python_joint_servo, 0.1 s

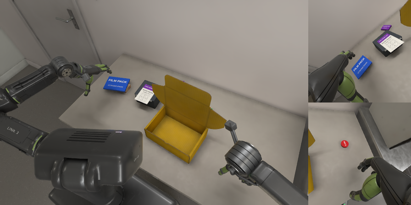R joints 109 67 -85 141 -85 105 -55, 309 -229 174, -16 29 -94, 60 -73 -33, 67, tips 15 6 125, 24 88 125, 6 88 125, -10 40 66, -21 39 60. L joints 48 110 -41 119 95 -56 19, 373 452 184, 0 -1 -100, -100 0 0, 96, tips 15 36 106, 21 -130 107, 4 -131 108, -13 -131 104, -30 -123 86. Torso joints 388. Base. Camera 21 -174 874, 46 39 -80, 55 -83 -9
right.servo_j([1.897, 1.164, -1.484, 2.465, -1.479, 1.837, -0.959])
right.gripper.move(0.067)
right.move_thumb(0.015, 0.006, 0.125)
right.move_index(0.024, 0.088, 0.125)
right.move_middle(0.006, 0.088, 0.125)
right.move_ring(-0.010, 0.040, 0.066)
right.move_little(-0.021, 0.039, 0.060)
left.servo_j([0.833, 1.917, -0.708, 2.083, 1.651, -0.973, 0.332])
left.gripper.move(0.096)
left.move_thumb(0.015, 0.036, 0.106)
left.move_index(0.021, -0.130, 0.107)
left.move_middle(0.004, -0.131, 0.108)
left.move_ring(-0.013, -0.131, 0.104)
left.move_little(-0.030, -0.123, 0.086)
torso.move(0.388)
base.move(0.000, 0.000, 0.000)

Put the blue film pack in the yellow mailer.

right.servo_j([1.896, 1.190, -1.482, 2.473, -1.483, 1.833, -0.976])
right.move_thumb(0.015, 0.005, 0.125)
left.servo_j([0.834, 1.921, -0.695, 2.101, 1.644, -0.981, 0.351])
left.move_thumb(0.015, 0.036, 0.107)
left.move_middle(0.004, -0.130, 0.108)
left.move_little(-0.031, -0.125, 0.084)
base.move(0.008, 0.019, 0.023)
